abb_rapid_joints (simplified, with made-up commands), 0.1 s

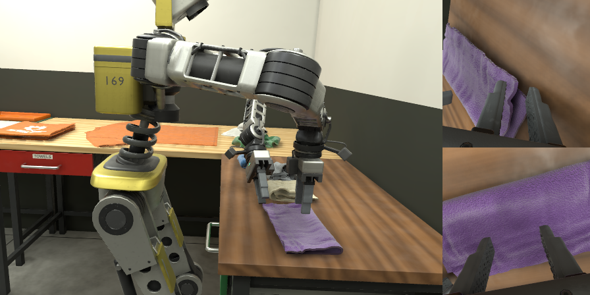R joints 86 41 -107 110 80 -73 70, 396 -153 866, 0 0 -100, 1 -100 0, 53. L joints 84 29 -131 117 7 -17 -23, 319 -27 832, 12 -72 -68, -12 67 -73, 24. Torso joints 434. Base. Camera 173 -966 1184, 2 97 -22, 100 -1 5
T_ROB_R: MoveAbsJ [85.5,41.3,-106.7,109.6,79.8,-72.7,69.7], v10, fine, tool0;
T_ROB_R: g_MoveTo 52.5;
T_ROB_L: MoveAbsJ [83.8,29.3,-130.6,117.3,6.5,-16.9,-23.3], v10, fine, tool0;
T_ROB_L: g_MoveTo 23.8;
Set_torso [434.0];
Set_base [0.0,0.0,0.0];

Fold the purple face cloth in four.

T_ROB_L: MoveAbsJ [82.3,26.5,-129.5,115.1,7.0,-18.0,-22.7], v150, fine, tool0;
Set_base [-0.1,0.0,0.0];
